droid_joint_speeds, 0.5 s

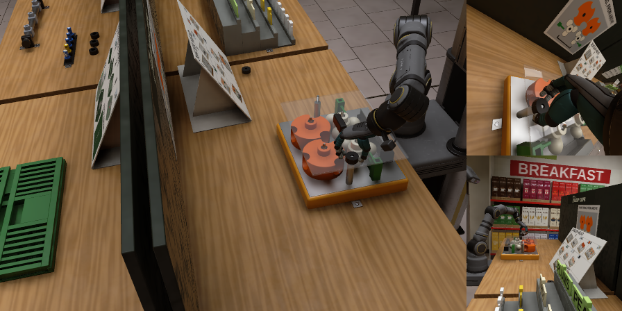R joints -44 21 20 76 -42 95 106, 372 311 141, 0 0 -100, 73 -68 -1, 34, tips 8 17 104, 18 64 105, 3 63 105. Torso joints 394. Base. Camera 756 1114 949, -9 -74 -67, -98 19 -8

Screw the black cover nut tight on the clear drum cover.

[0.10, -0.21, 0.03, 0.26, 0.04, -0.37, -0.38, 0.52, 0.004, 0.000, 0.002, 0.000, -0.005, 0.000, 0.000, -0.002, 0.001, 0.000, 0.000, 0.000, 0.000]
